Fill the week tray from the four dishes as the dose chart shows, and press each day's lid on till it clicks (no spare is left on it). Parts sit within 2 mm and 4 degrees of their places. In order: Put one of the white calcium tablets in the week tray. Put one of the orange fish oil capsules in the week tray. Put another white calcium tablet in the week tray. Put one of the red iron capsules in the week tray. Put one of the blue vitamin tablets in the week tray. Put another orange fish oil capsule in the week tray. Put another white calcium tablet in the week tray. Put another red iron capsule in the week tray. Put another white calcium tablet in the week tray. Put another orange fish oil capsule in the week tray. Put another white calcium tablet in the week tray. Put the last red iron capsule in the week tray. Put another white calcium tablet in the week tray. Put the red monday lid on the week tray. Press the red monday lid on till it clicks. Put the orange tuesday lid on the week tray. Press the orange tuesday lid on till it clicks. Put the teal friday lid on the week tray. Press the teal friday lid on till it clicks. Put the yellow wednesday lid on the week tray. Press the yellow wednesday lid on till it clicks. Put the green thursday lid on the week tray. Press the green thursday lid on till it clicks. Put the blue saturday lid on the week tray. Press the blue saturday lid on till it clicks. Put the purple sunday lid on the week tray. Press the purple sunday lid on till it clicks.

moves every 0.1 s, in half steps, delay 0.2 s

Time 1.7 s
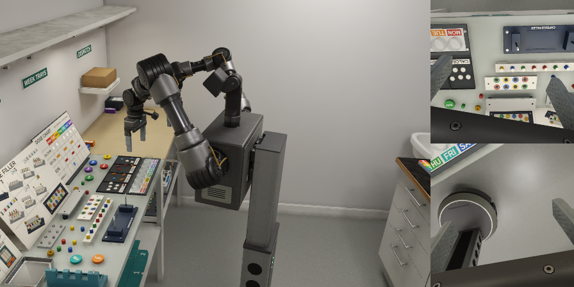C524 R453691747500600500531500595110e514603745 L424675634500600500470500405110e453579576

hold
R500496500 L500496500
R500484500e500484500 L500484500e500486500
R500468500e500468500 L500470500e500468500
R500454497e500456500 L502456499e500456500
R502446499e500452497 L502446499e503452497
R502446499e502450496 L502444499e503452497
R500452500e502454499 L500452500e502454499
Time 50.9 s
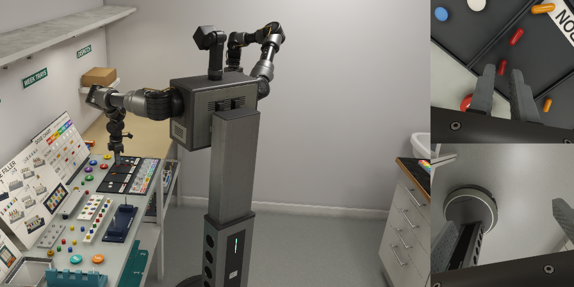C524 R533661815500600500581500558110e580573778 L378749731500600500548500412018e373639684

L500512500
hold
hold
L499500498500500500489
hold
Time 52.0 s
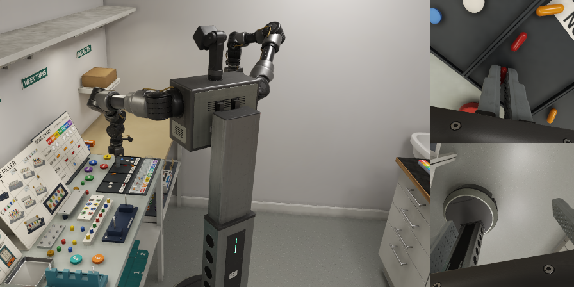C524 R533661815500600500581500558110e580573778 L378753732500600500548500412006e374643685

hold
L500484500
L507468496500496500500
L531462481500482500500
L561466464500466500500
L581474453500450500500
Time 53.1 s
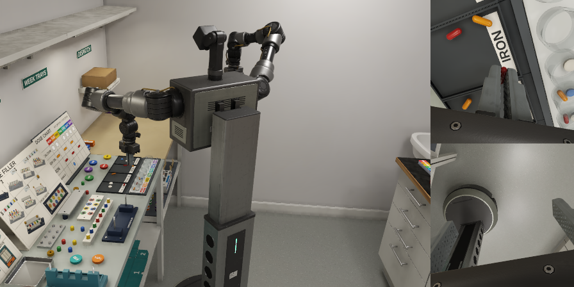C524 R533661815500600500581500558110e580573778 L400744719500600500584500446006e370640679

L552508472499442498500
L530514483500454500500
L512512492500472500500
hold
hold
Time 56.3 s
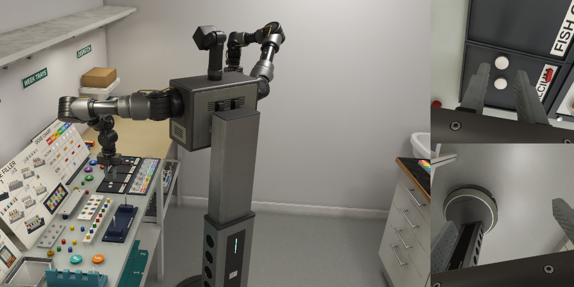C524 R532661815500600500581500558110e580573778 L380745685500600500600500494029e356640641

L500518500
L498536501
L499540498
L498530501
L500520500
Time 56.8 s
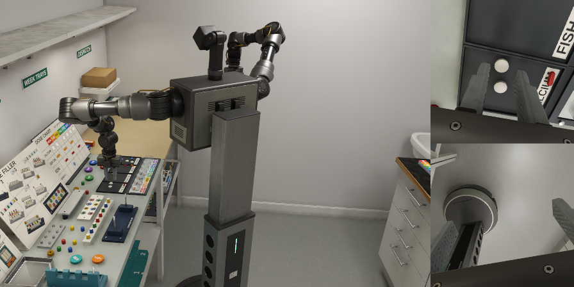C524 R533661815500600500581500558110e580573778 L380748685500600500600500494029e356642642

L500510500
L502504499
hold
L500500500500500500484
hold
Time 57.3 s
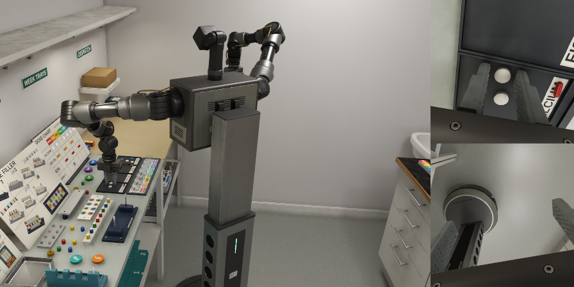C524 R533661815500600500581500558110e580573778 L380753685500600500600500494029e357645642

hold
hold
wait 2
L503482500
L506466508
L528462536
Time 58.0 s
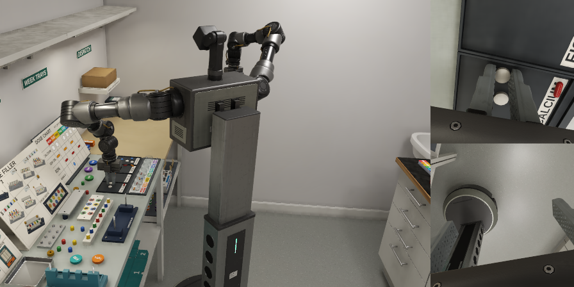C524 R533661815500600500581500558110e580573778 L380753685500600500600500494017e357645642

L550470565e515488576
L564480585e526494601
L565486589
L568488589
L569490588
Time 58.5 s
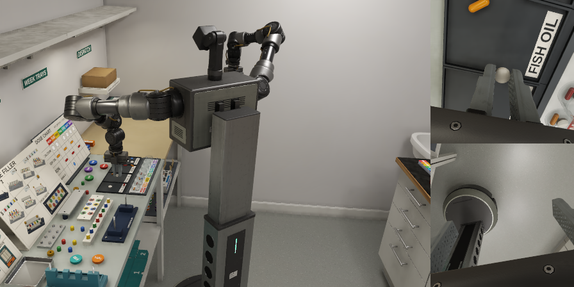C524 R532660815500600500581500558110e580573778 L388746696500600500600500494017e359642655

L573492583
L577494576
L580496561
L577500545
L559506526
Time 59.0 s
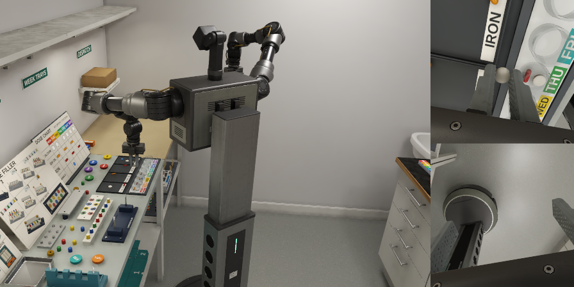C524 R532661815500600500581500558110e580573777 L406743718500600500600500494017e370644679

L534514513
L513512502
hold
hold
L500500500
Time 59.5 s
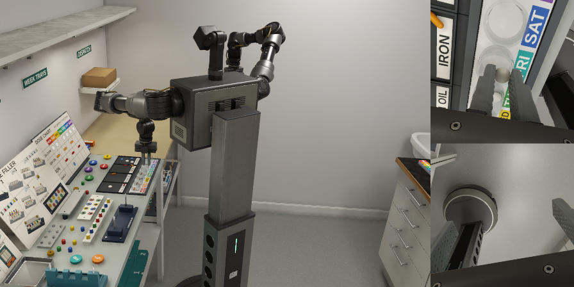C524 R533661815500600500581500558110e580573778 L419745725500600500600500494017e379647689

hold
L501500502500500500510
L500500500500500500508
hold
hold
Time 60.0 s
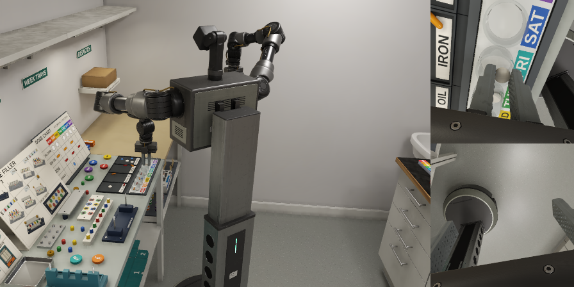C524 R533661815500600500581500558110e580573778 L419745725500600500600500494017e379647689

hold
hold
hold
hold
hold
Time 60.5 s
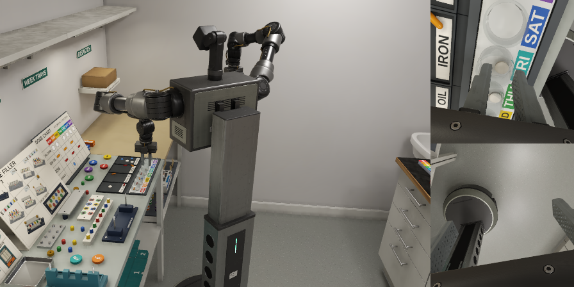C524 R533661815500600500581500558110e580573778 L419745725500600500600500494025e379647689

L495492497500500500494
L486484493500502500500e489480493
L460486484500514500500
L434494475500526500500
L413500466500536500500
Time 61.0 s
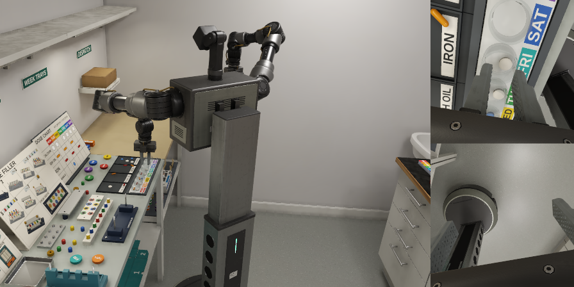C524 R533661815500600500581500558110e580573778 L417743724500600500600500493019e378646689

L405502462500544500500
L402504462500548500500
L404504464500550500500
L409506464500548500500
L415506464500548500500
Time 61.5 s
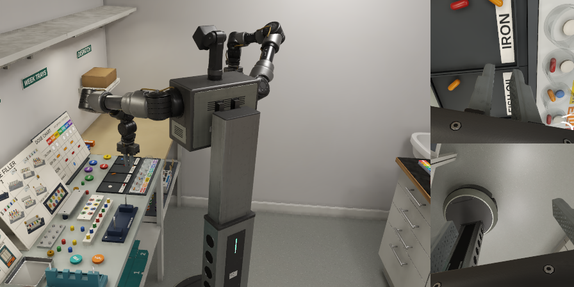C524 R532661815500600500581500558110e580573778 L394744715500600500591500459019e367641675

L429504471500542500500
L448502479500534500500e488486476
L473502489500520500500e494486490
L490500498e499494498
hold
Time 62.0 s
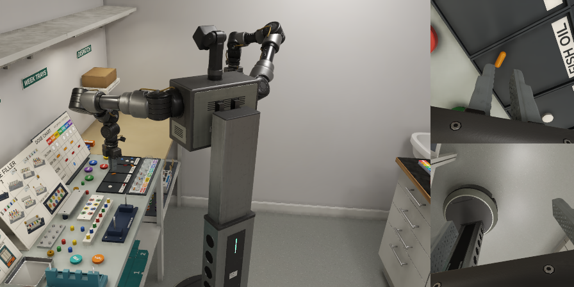C524 R532661815500600500581500558110e580573778 L377745707500600500571500429019e361637663

L501498502500500500500
hold
hold
L500518500
L500536500500498500500
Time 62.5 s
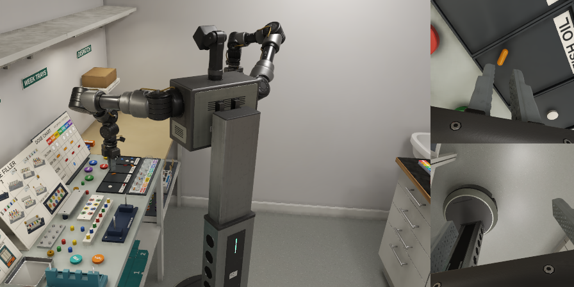C524 R533661815500600500581500558110e580573778 L376745708500600500570500428019e361637663

L502540499
L501530502
L501520502
L502512499
hold
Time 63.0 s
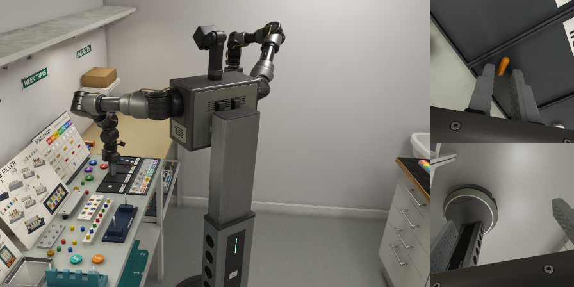C524 R533661815500600500581500558110e580573778 L376752708500600500570500429019e362641664

hold
L500500500
L500500500500500500488
hold
hold
hold
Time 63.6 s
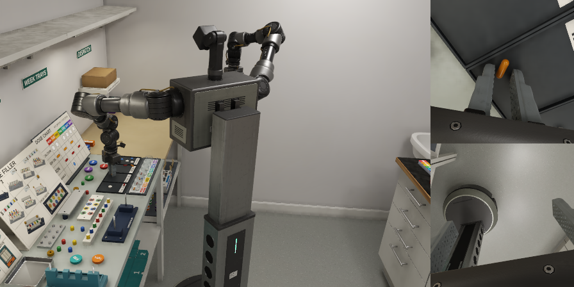C524 R533661815500600500581500558110e580573778 L376753708500600500570500429017e362643664

hold
hold
L501484502
L508468504500498500500
L536462514500488500500
L566466525500476500500
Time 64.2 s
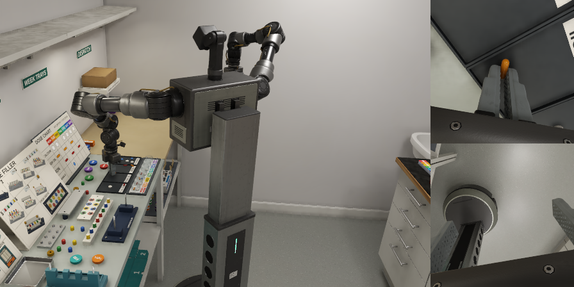C524 R532661815500600500581500558110e580573778 L377751708500600500570500429007e362642664

L587476534500464500500
L592482538500456500500
L593488536500452500500
L592488535500450500500e541512564
L587494531500452500500e542508562
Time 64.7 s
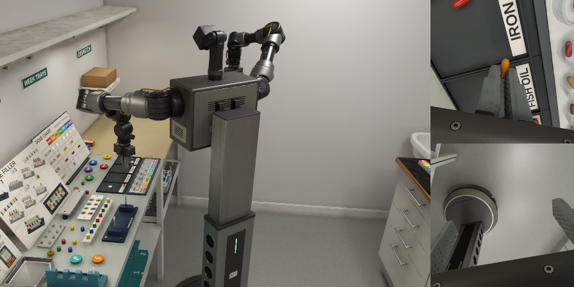C524 R533661815500600500581500558110e580573778 L395744715500600500587500451007e365641672

L577498529500454500500e541512555
L556508520499458498500e533524535
L532514513499466498500e521524519
L511512504500480500500
hold
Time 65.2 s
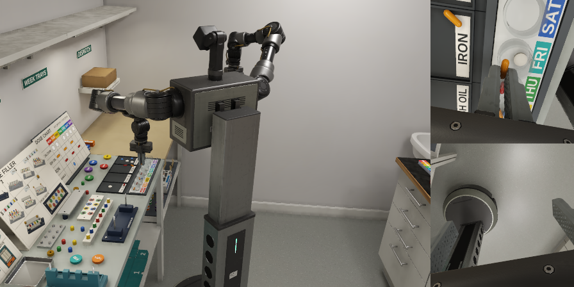C524 R533661815500600500581500558110e580573777 L414744723500600500599500488007e375644685

hold
L500500500500500500500
hold
hold
L500500500500500500508
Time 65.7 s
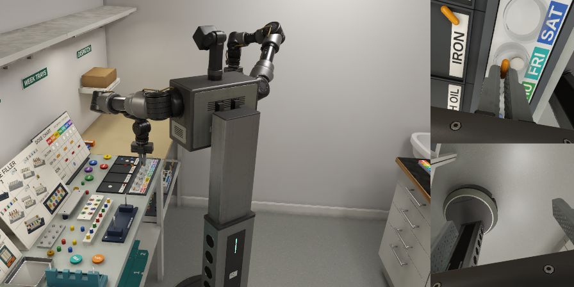C524 R533661815500600500581500558110e580573778 L414745723500600500600500494007e376646686

hold
hold
hold
hold
hold
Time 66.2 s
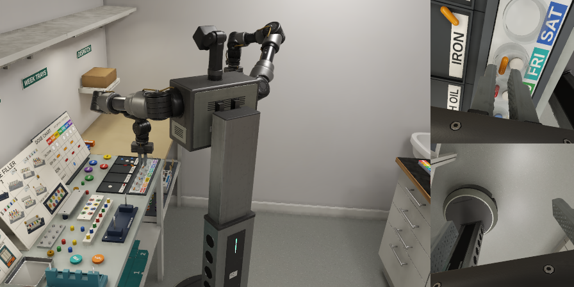C524 R533661815500600500581500558110e580573778 L414745723500600500600500494015e376646686

hold
hold
L497492503500500500514
L489484509500498500500
L468486530500488500500
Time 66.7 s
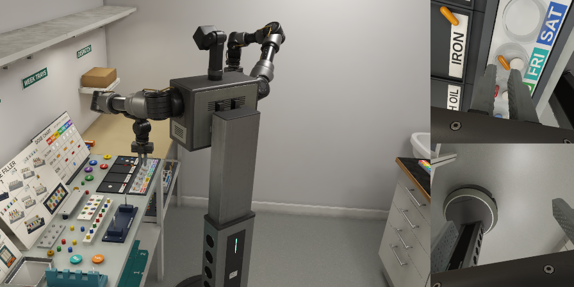C524 R533661815500600500581500558110e580573778 L414745723500600500600500494015e376646686

L447494552500478500500
L432502568500466500500
L427506572500460500500
L426506570500456500500
L429506568501456502500
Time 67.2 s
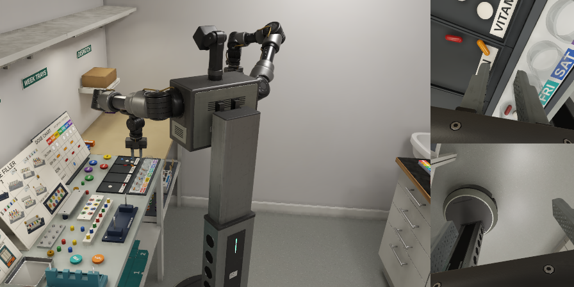C524 R533661815500600500581500558110e580573778 L403744734500600500599500512029e377644688

L444504555501460502500
L461504538501468502500
L478502521501482502500
hold
hold
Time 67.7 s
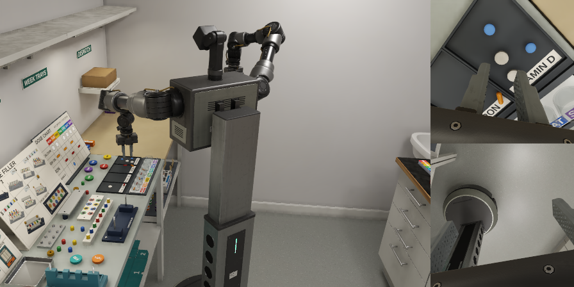C524 R533661815500600500581500558110e580573778 L388745748500600500590500544029e383647694

L499500498500500500500
hold
hold
L501518502
L501536502
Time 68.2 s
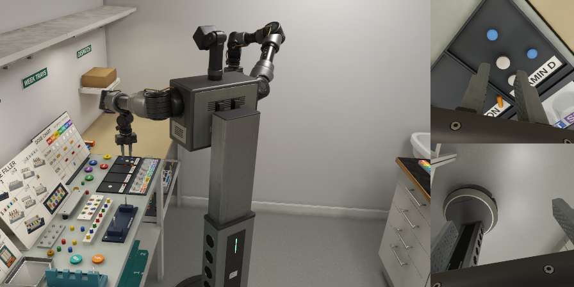C524 R533661815500600500581500558110e580573778 L387745748500600500589500545029e384647695

L500540500
L500530500
L500520500
L500510500
L500504500
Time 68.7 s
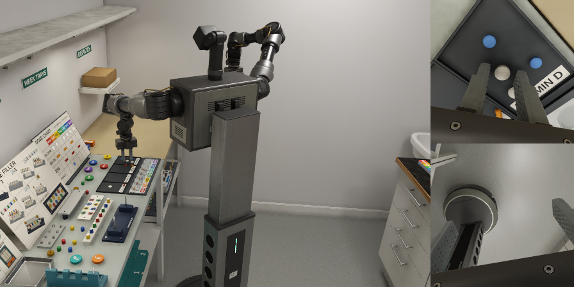C524 R533661815500600500581500558110e580573778 L388752748500600500589500545029e387652696

hold
L500500500500500500484
hold
hold
hold
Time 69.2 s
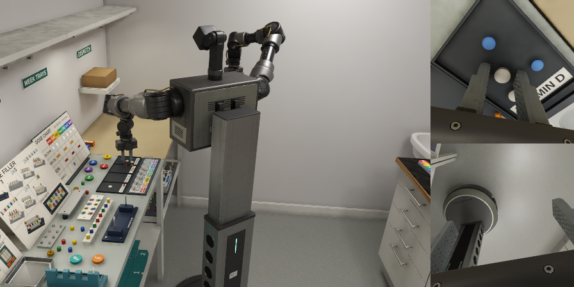C524 R533661815500600500581500558110e580573778 L388753748500600500589500545029e387653696

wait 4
L502482499
L509466495
L540458485
L575462474
L599470466
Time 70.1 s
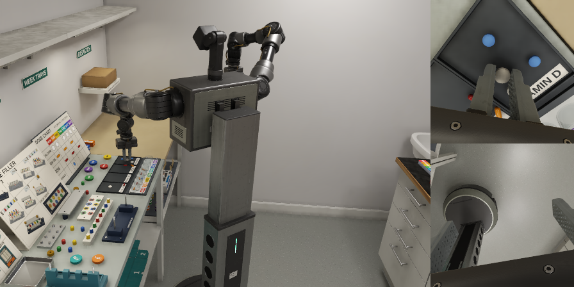C524 R533661815500600500581500558110e580573778 L388750748500600500589500545017e386650695

L601478464e498492501
L597490466
L585498470
L561508480
L535514489
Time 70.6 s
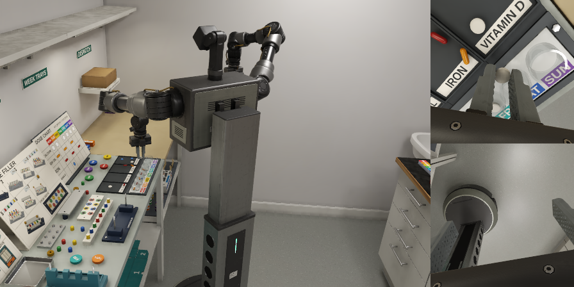C524 R533661815500600500581500558110e580573778 L410743741500600500589500545017e383648694

L515512493
L505506496
hold
hold
hold
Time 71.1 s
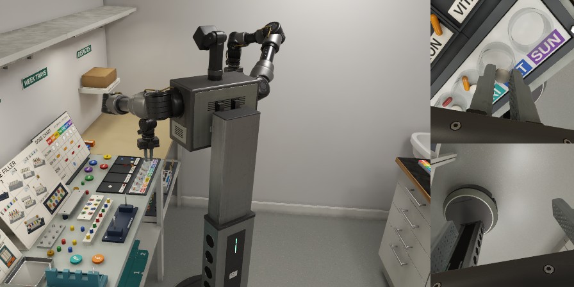C524 R533661815500600500581500558110e580573778 L420745738500600500589500545017e386651695

L500500500500500500510
L500500500500500500508
hold
hold
hold
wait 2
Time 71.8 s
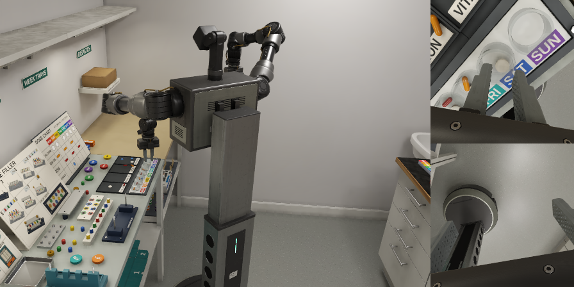C524 R533661815500600500581500558110e580573778 L420745738500600500589500545025e386651695

hold
hold
L494492500500500500507
L487486498
L462486495500508500500
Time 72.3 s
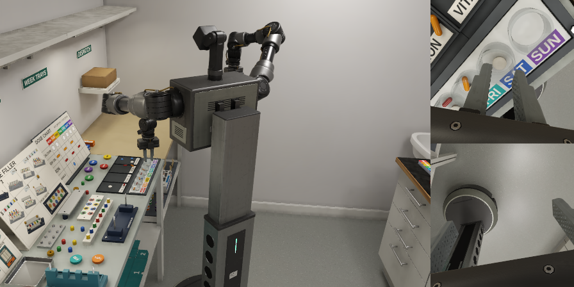C524 R533661815500600500581500558110e580573778 L420745738500600500589500545025e386651695

L437494490500516500500
L414500489500522500500
L407504489500528500500
L409506488500530500500
L414506489500530500500
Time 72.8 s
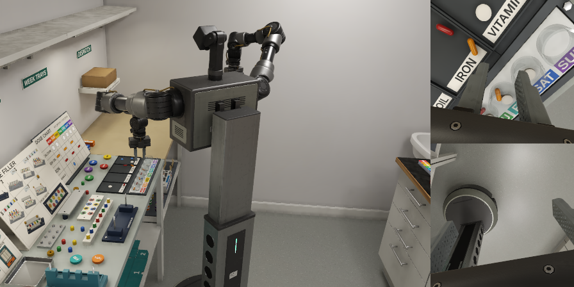C524 R533661815500600500581500558110e580573778 L406743736500600500594500534032e380647690

L431506490500526500500
L451504494500520500500
L475502498
L492500499500504500500
hold
